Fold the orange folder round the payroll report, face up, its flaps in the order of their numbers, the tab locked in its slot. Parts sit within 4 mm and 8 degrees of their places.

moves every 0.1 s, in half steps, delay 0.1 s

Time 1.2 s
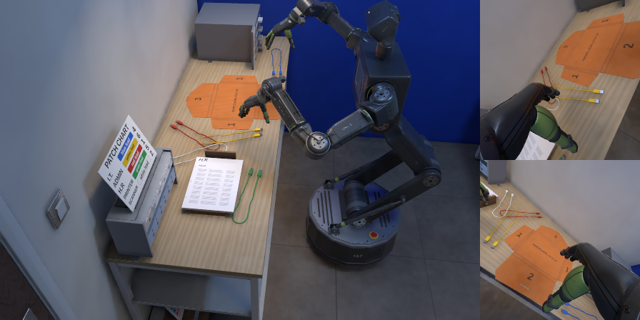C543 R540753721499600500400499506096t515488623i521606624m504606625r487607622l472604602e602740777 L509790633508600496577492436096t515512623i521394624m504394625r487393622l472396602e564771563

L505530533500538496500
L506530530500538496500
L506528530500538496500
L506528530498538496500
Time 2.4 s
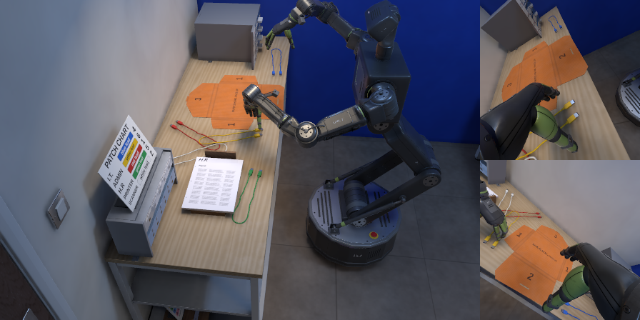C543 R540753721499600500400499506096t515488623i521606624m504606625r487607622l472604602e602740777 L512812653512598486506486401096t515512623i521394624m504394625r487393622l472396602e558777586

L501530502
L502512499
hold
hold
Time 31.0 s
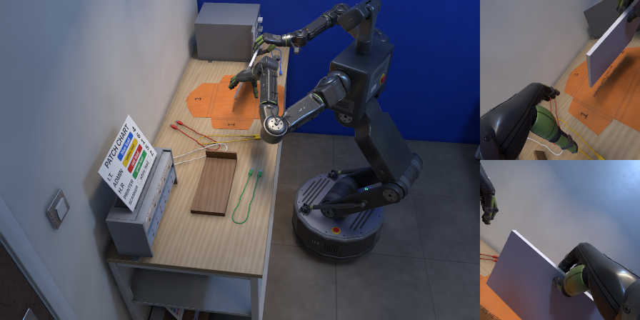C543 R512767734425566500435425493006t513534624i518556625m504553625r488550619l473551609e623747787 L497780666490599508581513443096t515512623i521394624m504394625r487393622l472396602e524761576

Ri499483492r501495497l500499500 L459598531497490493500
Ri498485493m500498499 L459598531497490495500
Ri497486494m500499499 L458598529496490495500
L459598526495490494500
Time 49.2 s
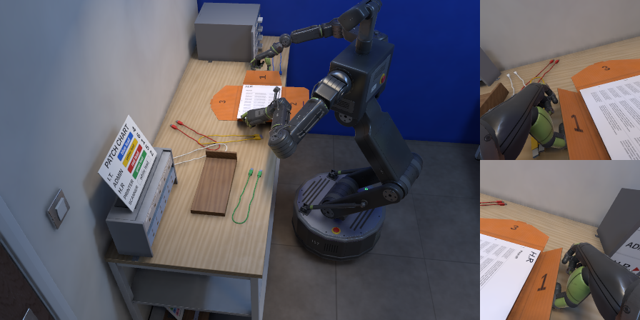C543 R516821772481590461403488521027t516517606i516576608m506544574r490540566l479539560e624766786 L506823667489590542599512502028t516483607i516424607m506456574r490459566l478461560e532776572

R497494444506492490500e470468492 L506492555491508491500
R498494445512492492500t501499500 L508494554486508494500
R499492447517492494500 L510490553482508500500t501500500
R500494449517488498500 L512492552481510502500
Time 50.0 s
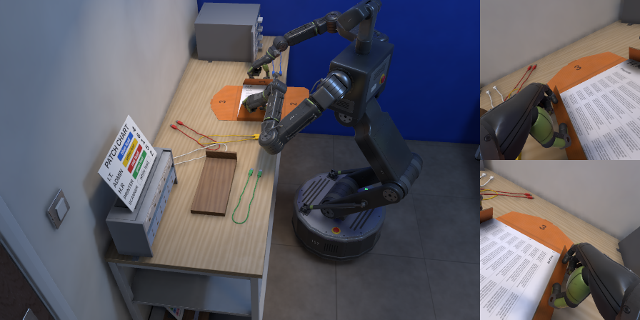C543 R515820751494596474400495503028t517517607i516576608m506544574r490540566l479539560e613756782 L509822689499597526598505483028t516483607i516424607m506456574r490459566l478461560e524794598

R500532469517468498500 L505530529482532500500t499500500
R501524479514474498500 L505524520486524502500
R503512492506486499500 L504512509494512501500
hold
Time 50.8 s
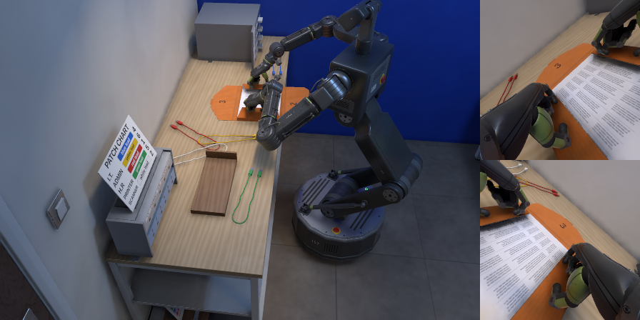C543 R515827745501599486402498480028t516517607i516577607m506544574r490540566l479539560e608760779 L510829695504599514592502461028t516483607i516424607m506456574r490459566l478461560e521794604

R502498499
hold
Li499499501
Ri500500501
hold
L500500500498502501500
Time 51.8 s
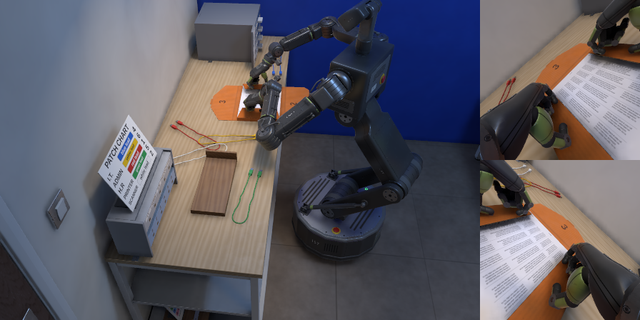C543 R514827744501599488404498474028t516517607i516576608m506544574r490540566l479539560e607761778 L509829695503599511589502455028t516483607i516423608m506456574r490459566l478461560e521793603

R481504493510464502500i499501500e466516472 L485506510490536503500
R483506493511464499500 L485506510489536501500i500500499
R486506494513466494500 L491506509487534495500
R492510497514472487500i500501500 L494508505485530492500
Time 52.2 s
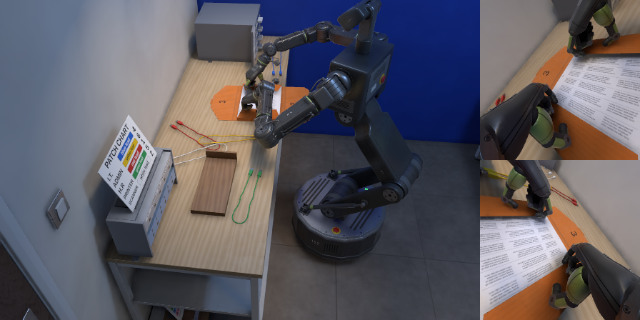C543 R509829743503600496414500450028t516517607i516576608m506544574r490540566l479539560e600764772 L505831697504600503574499433028t516483607i516424608m506456574r490459566l478461560e519789603

R498506505510480489500 L496506497489520492500
R502504517506490495500i500499500 L498504486495512494500
R505502524i500499500 L500502478
R505500524 L501502475
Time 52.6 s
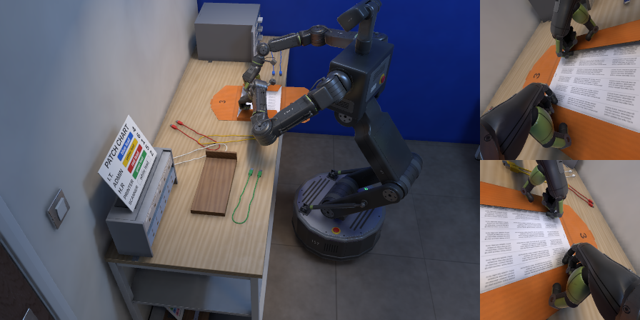C543 R508830745511599504423511437028t516517606i516577608m506544574r490540566l479539560e594765766 L504832696509599494562490422028t516483606i516423607m506456574r490459566l478461560e517787604

R506500522502500499500 L501502479497500499500
hold
R501498497503500496500t500502500 L502498504496498497500i500503501
R500494487505502496500t500504499i500496499m501500498r500500498l500500498 L503494516494498496500
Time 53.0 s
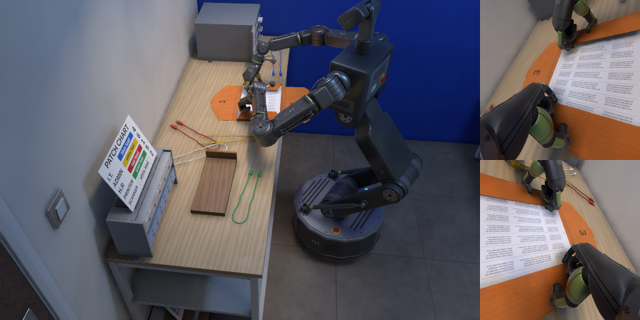C543 R509830747511599505424512437028t516518606i516578608m506544574r490540566l479539560e594765766 L504832693510599493561489422029t516483607i516422607m506456574r490459566l478461560e518786601

R501490475505502496500t501506499i501495499m501500497r500500497 L506492526494498496500i500503501
R501492470500502500500t501503500l501500497 L506492530i500501500
R500492478492502511500t500496501i499502500m500500502r500500502l500500501 L506490522511498508500i500499500
R502490490483504519500t500494501i499503501r500500502 L503490510519494517500
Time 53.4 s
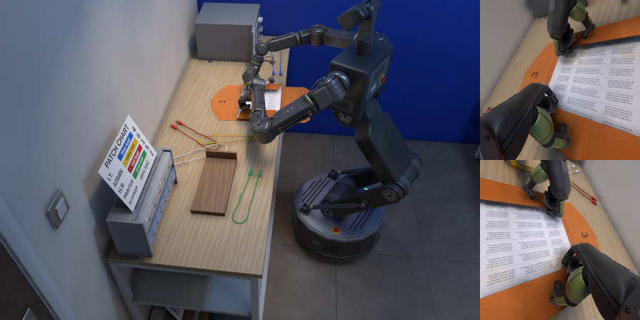C543 R508829743514599507423515438021t516522606i517573607m507544572r490540563l479539558e592764764 L504831697512599490562484423027t516483607i516425608m506456574r490459566l478461560e516787607

R504488498482506522500t500494501e534514533 L503488501523494520500
R504490503485506520500i500501500r500500501 L502490499519496517500
R504486509491506513500t500498500 L493494499511494510500t501499500
R509482514495508509500 L482498500504490505500
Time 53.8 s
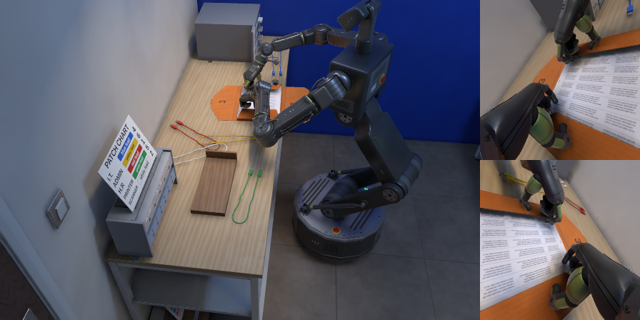C543 R508827742499600496420497440029t516516607i516576608m506544574r490540566l478539559e599766771 L504830699500600505565503424028t516483607i516424608m506456574r490459566l478461560e519788602

R517470521498516510500 L473500500504484503500
R532462529499524512500t500500499 L469500500504482503500
R552456528497530512500t500501499 L466498499502482504500t499500500e495500509
R569458524495534513500 L469500500501482502500e494500512
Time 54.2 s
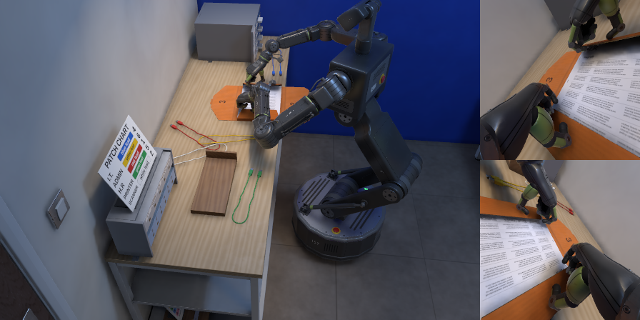C543 R511822746491599495414490449029t516515607i516576607m506544574r490540566l478539559e608763778 L498830699497600508572507431027t517482606i516424608m506456574r490459566l478461560e519789602

R580464519494534512500t500501499 L480504501501488502500
R586472512494530510500t500501500 L491508500501494502500
R596486500494522510500 L497512499t500501500
R606496493494514512500 L500514500
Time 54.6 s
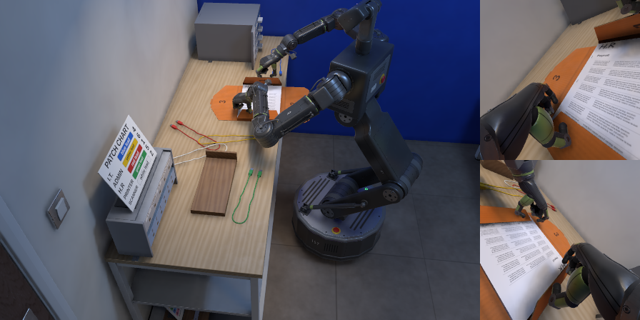C543 R526814751481598495406480471027t516517606i516576607m506544574r490540566l478539559e627754788 L493831699495600508578509438027t516482606i516424608m506456574r490459566l478461560e519789603

R610506489496508511500 L502512499
R614512487496504511500 L502516499500500500500
R613514485496502511500
R611514486496502511500
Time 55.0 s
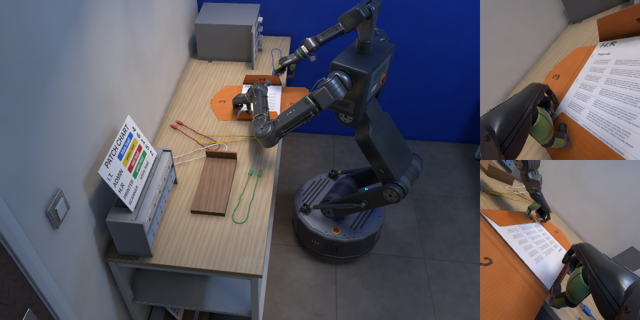C543 R549815749471596494407471479027t516518607i516576607m506544574r490540566l478539559e652761792 L493832699495600508578509439027t515482606i516424608m506456574r490459566l478461560e519790604

R604518485496502511500
R595528485496502511500
R576542488498502510500
R557552488498500510500 Lt502502501
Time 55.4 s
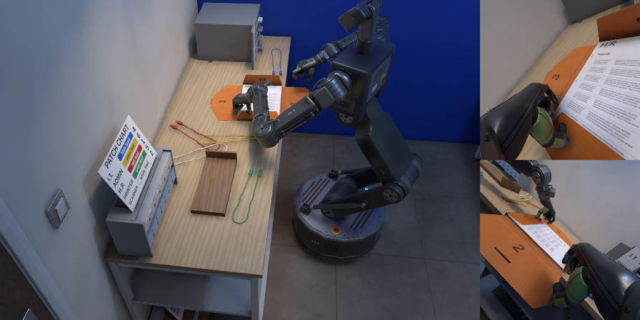C543 R572819746463593492409462482027t516518607i516576607m506544574r490540566l478539559e677765787 L493832699495600508578509438027t515482606i516424608m506456574r490459566l478461560e519790604

R535548490497500508500
R522536494498500505500
R510520497
hold
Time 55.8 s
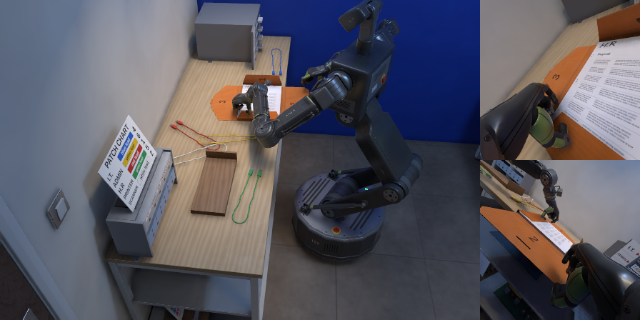C543 R581829744457590491412456483027t516518607i516576607m506544574r490540566l478539559e687768782 L493832699495600508578509438027t515482606i516424608m506456574r490459566l478461560e519790604

hold
Lt502502500
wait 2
R497500499
R493500499
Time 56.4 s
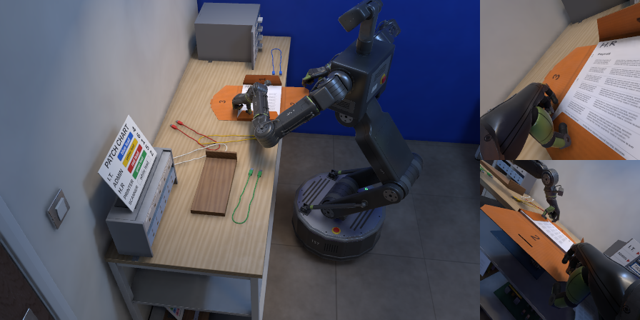C543 R581830744457590491412456483027t516518607i516576607m506544574r490540566l478539559e687769782 L493832699495600508578509438027t516482606i516424608m506456574r490459566l478461560e519790604

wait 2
Lt502502501
hold
R497494504 L502514499
R491480513503502496500 L502510499
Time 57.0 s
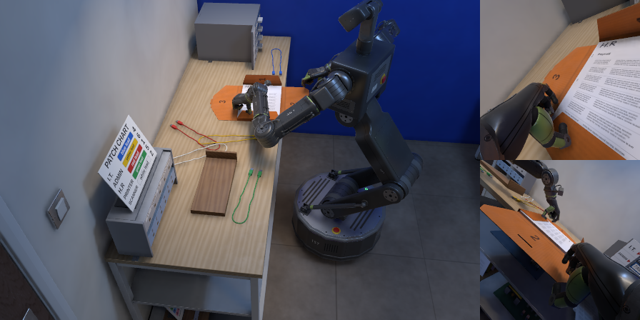C543 R581830743457590491412456483027t516518607i516576607m506544574r490540566l478539559e686769782 L493832699495600508578509438028t516483606i516424608m506456574r490459566l478461560e519790604

R478466524503506492500 L501502497
R459456535498510487500 L503494496
R442454541497512484500e446474526 L505484493t502502500
R425464543493514481500e422476531 L506476490
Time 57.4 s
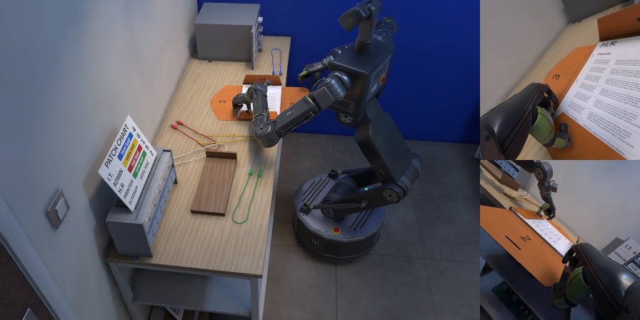C543 R576824749461592493409461487027t516518607i516576607m506544574r490540566l478539559e683765785 L493831699495600508578508438028t517483607i516424608m506456574r490459566l478461560e519790604

R411476541489514481500 L507474488
R406482539487514482500 L506476486t499500499
R405484537488514484500 L506476486
R403488529488512484500 L506480486
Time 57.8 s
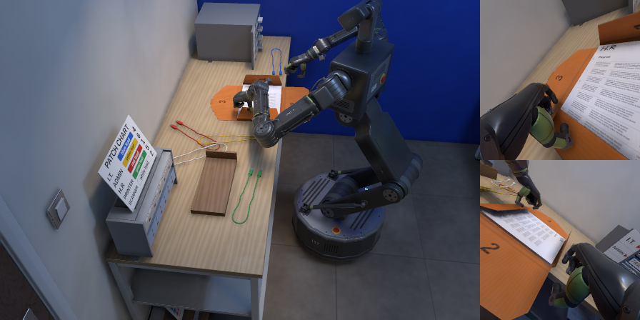C543 R559819758474596489404473498027t516518607i516576607m506544574r490540566l478539559e664761791 L494827697495600508578509438029t518484607i516424608m506456574r490459566l478461560e519788601

R400494519489510486500 L506484488t499500499
R397500512489508486500e392488492 L503490492
R398502509488508488500e392492483 Lt499500500
R398502505489506490500 Lt499500500
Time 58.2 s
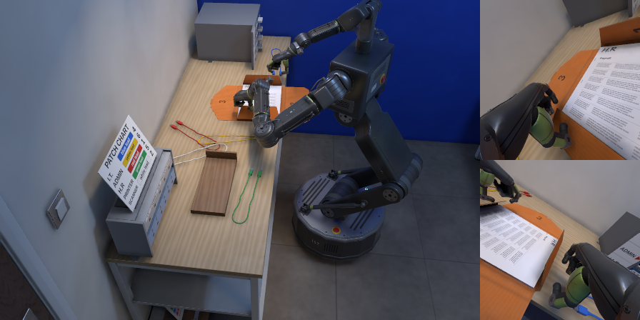C543 R537818763484597482401486507027t516518607i516576607m506544574r490540566l478539559e641759791 L495823694495600508578509439028t517483606i516424608m506456574r490459566l478461560e518786599

R403504502490504489500
R426504498492504493500
R451502495494502496500
R479500497
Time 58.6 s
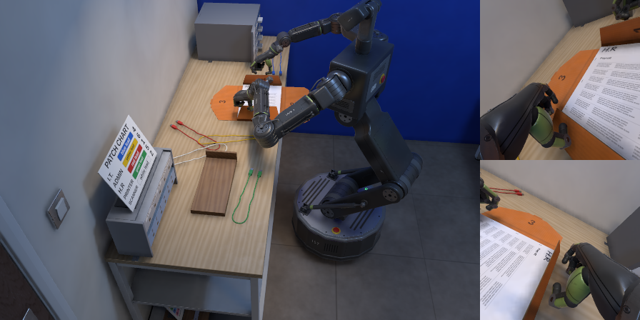C543 R517819763492596474401494511027t516518607i516576607m506544574r490540566l478539559e620760785 L495824694495600508578509438028t516483606i516424608m506456574r490459566l478461560e519786599

hold
hold
hold
hold
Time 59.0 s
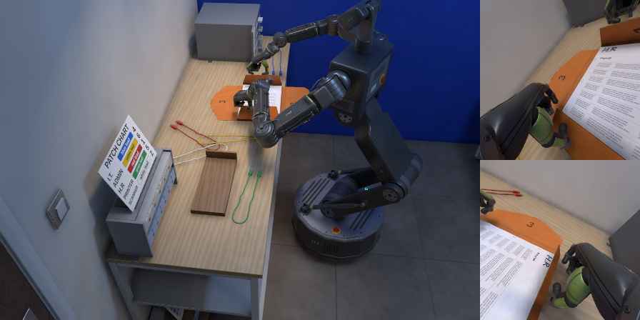C543 R514819762492596473401495511027t516518607i516576607m506544574r490540566l478539559e617761784 L495823694495600508578509438028t516483606i516424608m506456574r490459566l478461560e519786599

hold
hold
R502498499
hold
R504498500 Lt501500500
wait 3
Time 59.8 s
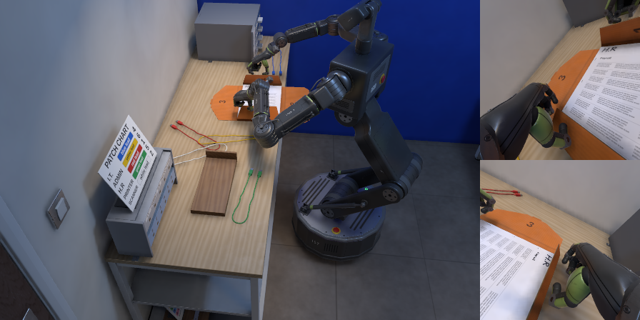C543 R515819762492596473401495511027t516518607i516576607m506544574r490540566l478539559e617761784 L495823694495600508578509438028t516483606i516424608m506456574r490459566l478461560e519786599

R506500486504500498500 L501506506
R510506471507500497500 L498516514
R509512454512500497500 L495524518
R504518445516498497500 L493528517t500499500
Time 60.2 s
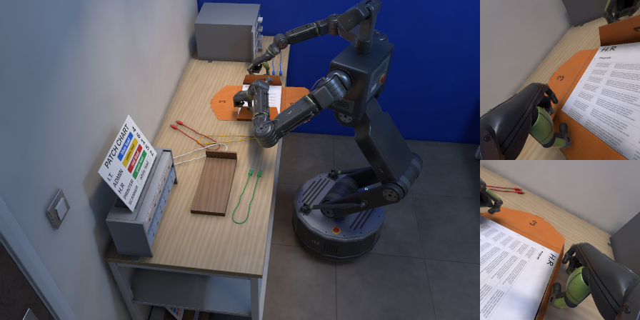C543 R516820759493597476401496511027t516518607i516576607m506544574r490540566l478539559e617760784 L494826696495600508578509438028t517483607i516424608m506456574r490459566l478461560e519787600

R500526445521498492500e461488479 L495528513
R500534453522500491500e454492473 L497526508t499500500
R502534472520500495500 L499520503
R507530488514500498500 L500512500
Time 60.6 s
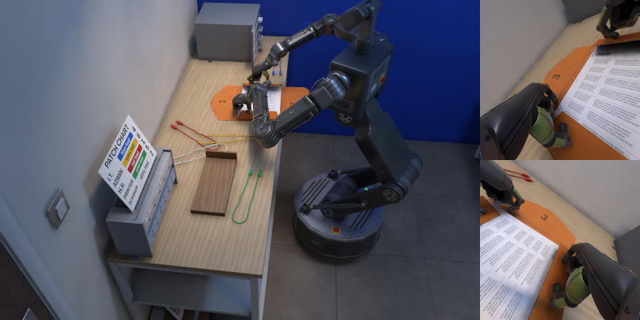C543 R515826749498600491401499510027t516518607i516576607m506544574r490540566l478539559e610757780 L493832699495600508578509438027t516482606i516424608m506456574r490459566l478461560e519790603

R509524505508500498500 L502512499
R507516514 L500512500
R505512520502500499500
R503508521
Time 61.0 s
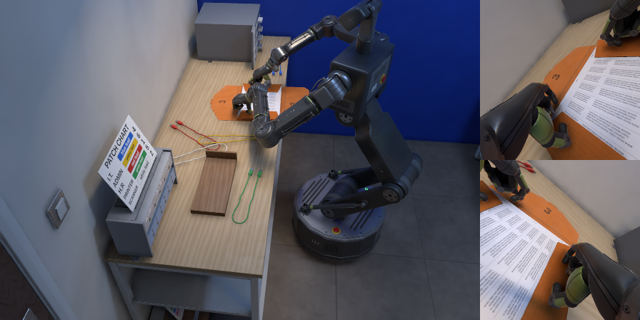C543 R517831749499600496401499510027t517518606i516576607m506544574r490540566l478539559e608759779 L493832699495600508578509438027t516482606i516424608m506456574r490459566l478461560e519790604

R503510525t498499500
R504510527
R504512522t497499500
R504512518t496499500
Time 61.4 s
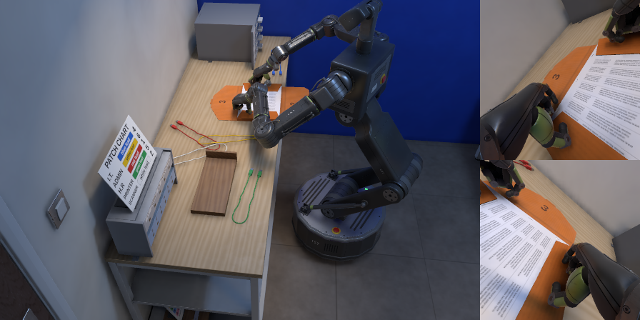C543 R517831753499600497401500510027t518518606i516576607m506544574r490540566l478539559e609759779 L493832699495600508578509438027t516482606i516424608m506456574r490459566l478461560e519790604

R504510513
Rt497498500i499501501
Lt500501501
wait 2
Ri499502501
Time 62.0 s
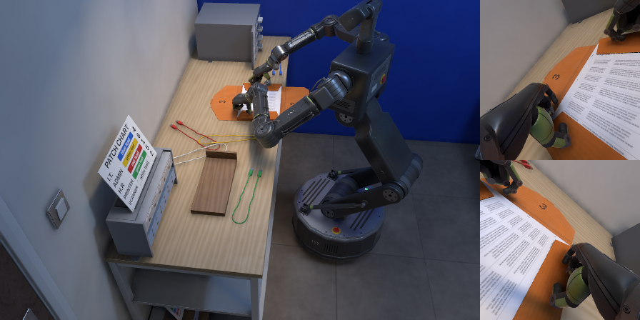C543 R517831755499600497401499510027t515518606i516576607m506544574r490540566l478539559e610760780 L493832699495600508578509438027t516482607i516424608m506456574r490459566l478461560e519790604

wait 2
R503506501t499498501
R503504496t500498501
R502504490
R500502487t500497500i499502501
R500504482 Lt500501500
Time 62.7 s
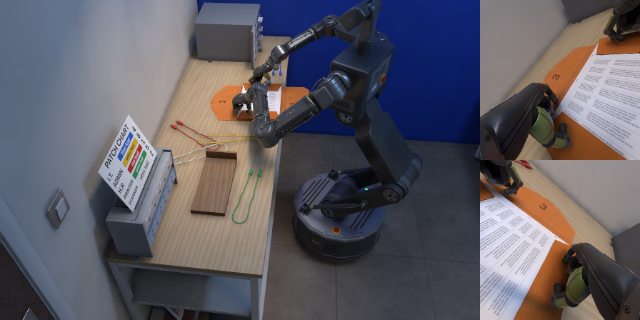C543 R517831754499600497401499511027t514518607i516577608m506544574r490540566l478539559e610759780 L493832699495600508578508438028t516483607i516424608m506456574r490459566l478461560e519790604

R500504482t502497500
R502506481
R501506484t503499500i500500501
R501506488t503499500
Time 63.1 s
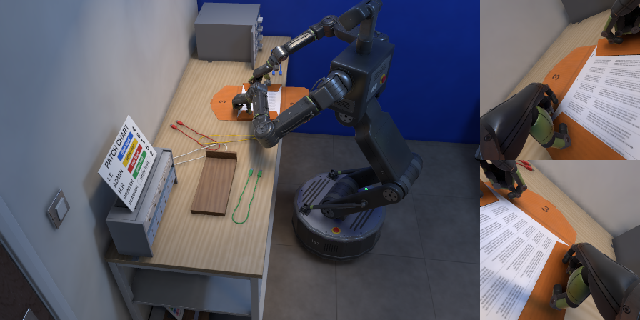C543 R517831751499600497401499511029t514516607i516578608m506544574r490540566l478539559e609760779 L493832699495600508578508438028t516483606i516424608m506456574r490459566l478461560e519790604

Rt503499500
hold
hold
Rt502500499i500499500
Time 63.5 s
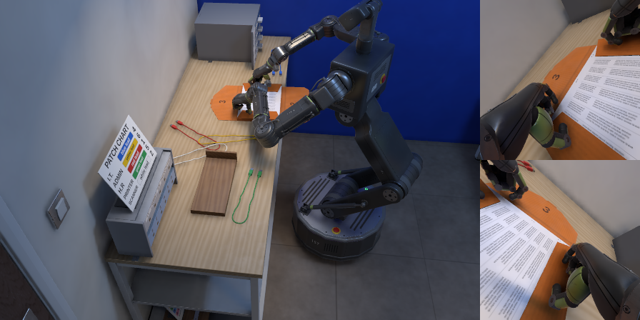C543 R517831751499600497401499511029t516516607i516577608m506544574r490540566l478539559e609760779 L493832699495600508578508438028t516483606i516424608m506456574r490459566l478461560e519790604

Lt501500500
hold
R502498495
R503488496
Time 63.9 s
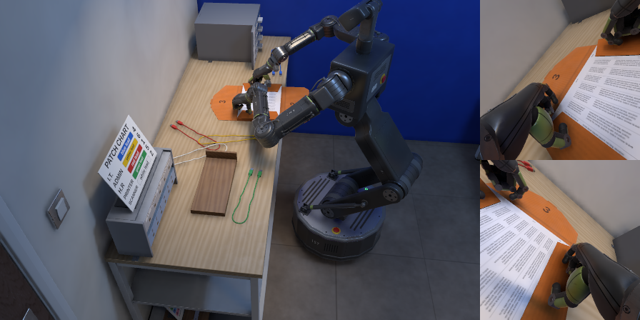C543 R517831750499600497401499511028t517517606i516577608m506544574r490540566l478539559e608760779 L493832699495600508578508438028t516483606i516424608m506456574r490459566l478461560e519790604

R504476500496496502500t499500500e508482507
R508468503495494503500
R510466506493494503500
R511468513493494503500t499500500
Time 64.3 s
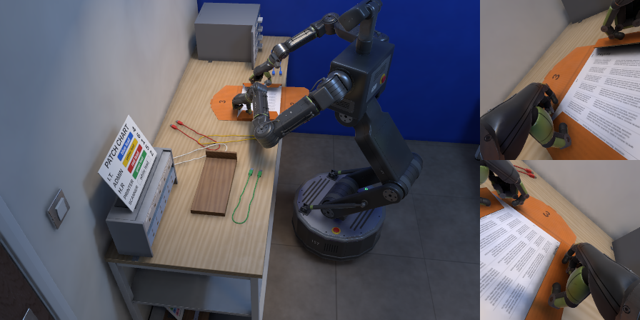C543 R518827750498600495400499508028t517517606i516576608m506544574r490540566l478539559e610757780 L493832699496600508578508438028t516483606i516424608m506456574r490459566l478461560e519790604

R509472514494494505500
R508476512495494504500
R505486506
hold
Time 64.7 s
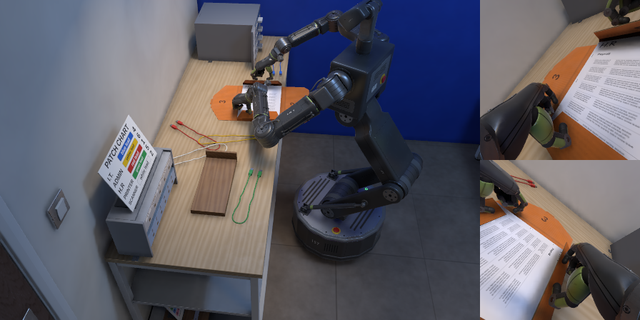C543 R520820753495599490400496504028t516517606i516576608m506544574r490540566l478539559e615755783 L493832699495600508578508438028t516483606i516424608m506456574r490459566l478461560e519790604

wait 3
R500500500
R500502500
hold
hold
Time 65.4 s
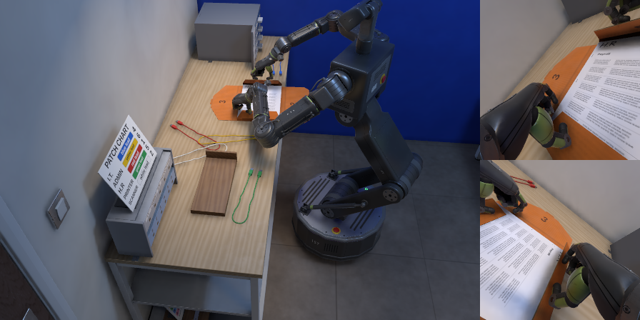C543 R519821753496599490400496503028t516517606i516576608m506544574r490540566l478539559e615755783 L493832699495600508578508438028t516483606i516424608m506456574r490459566l478461560e519790604

hold
R514490502500496504500 L501514497
R529480506503490510500 L501516497
R553474508505488515500 Lt500500501
R572474503507486519500
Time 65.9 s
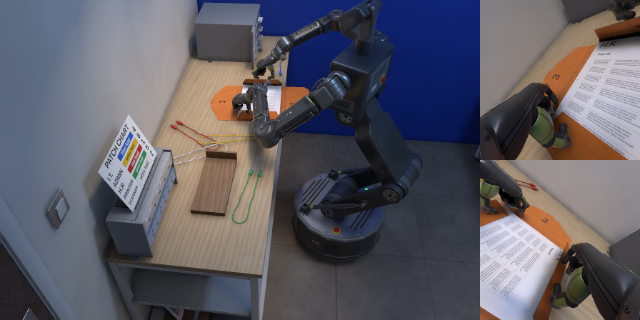C543 R522819753492599491400492500028t516517606i516576608m506544574r490540566l478539559e619754785 L493832699495600508578508438028t516483606i516424608m506456574r490459566l478461560e519790604

R589486495505488520500
R598500486503490516500e603512524 Lt500501501
R602506482500492513500
R603506479500492513500
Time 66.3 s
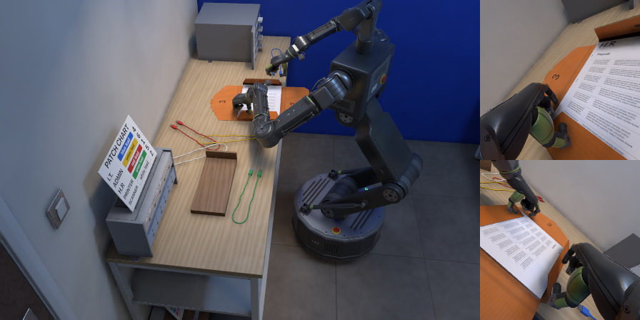C543 R540816753479598494403479491028t516517606i516576608m506544574r490540566l478539559e640756791 L493832699495600508578508438027t516482606i516424608m506456574r490459566l478461560e519791604

R603508479500492513500 L499516498
R601510480501492515500
R600514481501492515500
R591518482500494513500
